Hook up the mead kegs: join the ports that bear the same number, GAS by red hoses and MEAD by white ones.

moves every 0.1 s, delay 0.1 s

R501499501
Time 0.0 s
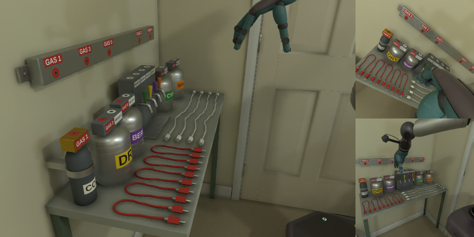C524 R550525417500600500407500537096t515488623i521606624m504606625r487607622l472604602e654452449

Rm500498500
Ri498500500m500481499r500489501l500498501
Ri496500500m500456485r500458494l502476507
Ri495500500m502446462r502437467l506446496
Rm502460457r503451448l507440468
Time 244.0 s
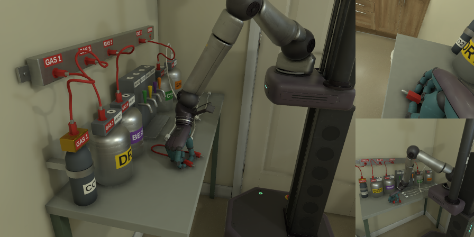C524 R507626436524595481439500421009t518529606i518563608m506543574r490540566l479539559e546501455

Rt499502500i500495500
Rt499500500i500499499
Rt500505498i501495497m500500498r500501498l500500498
Rt501509496i502492495m500500497r500500497l501500497
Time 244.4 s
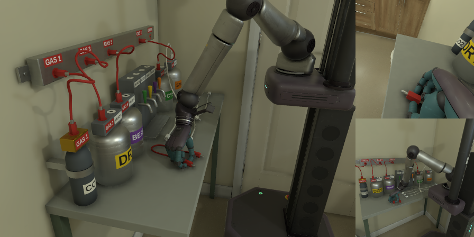C524 R507626436524595481439499421007t518530606i518560608m506543574r490540566l479539559e546501455

Rt501509496i502491495m500500497r500500497
R500500500t500510496i501490496m500500497r500500497l501501497
Rm500500497r500500497
Rt501509496m500500497r500500497l500500498
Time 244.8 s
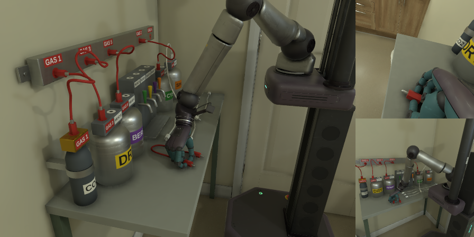C524 R507627436525595481439500421004t518533605i519559607m506543570r490540562l479540555e546501455

R500500501i502490496m500500497r500500497l500500498
hold
Rm500500497r500501497l500501498
R501499501
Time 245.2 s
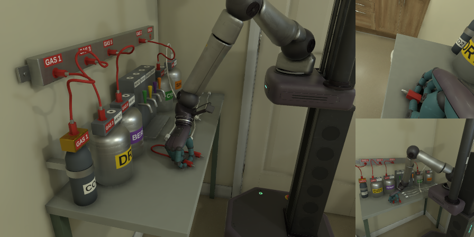C524 R507627436525595481439500421003t519533606i519559607m506543566r491540559l479540553e546501455

R501495501
R501489501m500501498r499501499l500501499
R501479500t500507496i501491496e510485499
R501471500t499504498i500494498m500501499r499501499l500501499e514479500
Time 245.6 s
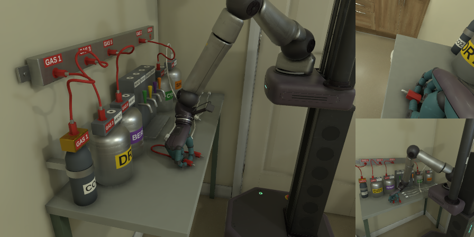C524 R507625436525595481439500421004t518533606i519559607m506544563r490541557l478541551e546500456

R501470500t499503498i500495499m500501499r500502499
R502475501i501495498m500501500
R501483501t500503497
hold
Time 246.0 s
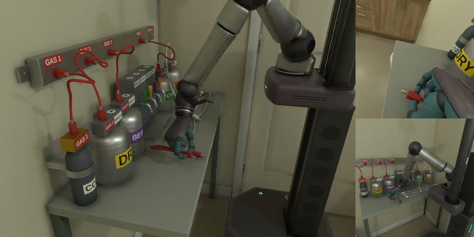C524 R507617436524595481439499421005t518532607i518560608m506545562r490543556l478542551e550494456

hold
hold
hold
R502489513500501505500t501504497i501494497
R504479527500502510500t501508495i502491495m500500501r500500501l500500501
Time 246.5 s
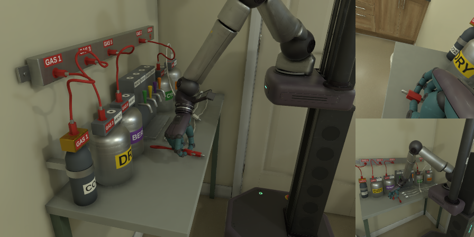C524 R507615436525595481439500421005t518533606i518560608m506545563r490543556l478542551e551492456

R505467543500503515500t501509495i502490495
R507460553500503518500t501510495i502489495e517464520
R507455559500503520500m500500499r500500499l501500500e519463523
R508454562500503521500e520464525
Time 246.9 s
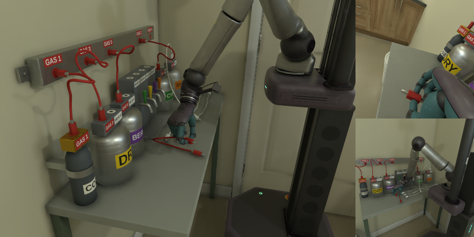C524 R507608446512597480438492422004t518533606i519559607m506545564r490543557l478542552e555484461

R508453563500504522500t501513493i501487494e519466527
R508453563500504522500t502515491i502486492
R508453562500504522500t502517490i503484491
R508453562500504522500t502519488i504482490
